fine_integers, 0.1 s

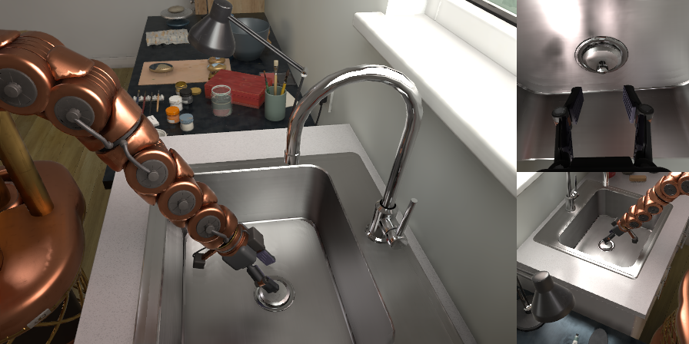R 364 539 77, 28 49 -83, -87 50 0, 56. Camera 743 253 750, -64 43 -64, 56 83 1
36424,53911,7716,-13017,22451,4017,5587

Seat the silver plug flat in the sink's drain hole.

36005,53129,12697,-13301,22973,3713,7981
